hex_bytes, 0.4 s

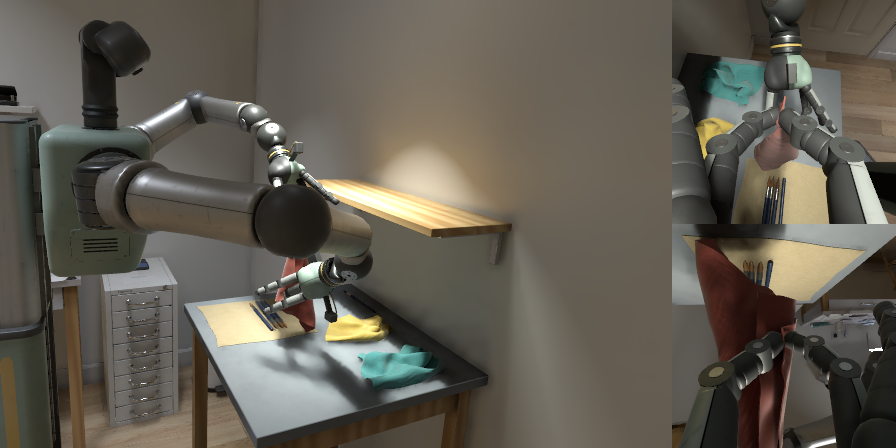R -70 414 1056, -53 58 62, -76 0 -65, 0, tips 0 -9 146, 23 80 144, 0 8 148, -23 85 143. L -70 218 1103, 39 64 -66, -86 0 -51, 0, tips 0 4 144, 23 -87 141, 0 -9 148, -23 -88 141. Base. Camera 560, 2 22 98, 100 -7 0

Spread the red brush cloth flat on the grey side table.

82F80A79782283F827FFF8008008008008008008008008008008008007FB7F78158D37AF741FFF800800800800800800800800800800800800800800800
